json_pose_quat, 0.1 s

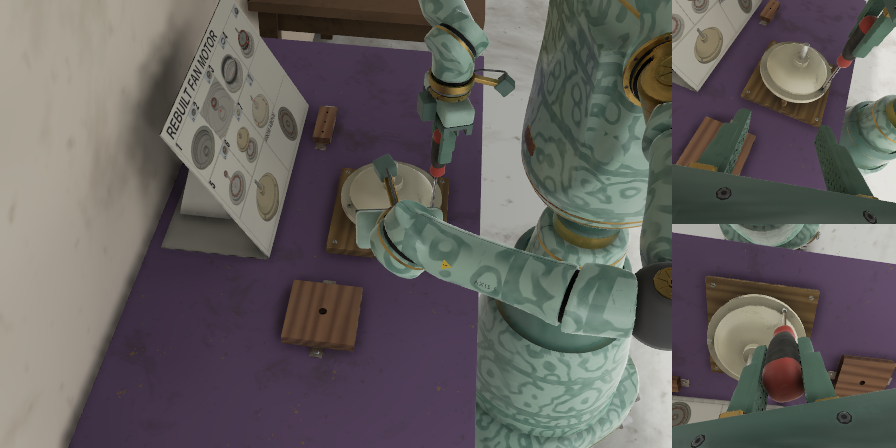R 313 52 219, 0 0 -100, -17 99 0, 26. L 415 243 258, 0 -76 -64, -100 0 1, 60. Base. Camera 529 1022 1090, -3 -68 -73, -100 4 0
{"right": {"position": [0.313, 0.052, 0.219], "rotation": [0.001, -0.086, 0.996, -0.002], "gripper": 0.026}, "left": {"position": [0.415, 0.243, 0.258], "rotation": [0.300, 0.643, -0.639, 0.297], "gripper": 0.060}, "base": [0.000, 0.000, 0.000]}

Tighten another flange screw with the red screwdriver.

{"right": {"position": [0.314, 0.050, 0.219], "rotation": [0.002, -0.337, 0.941, -0.001], "gripper": 0.000}, "left": {"position": [0.415, 0.242, 0.258], "rotation": [0.300, 0.642, -0.640, 0.296]}}
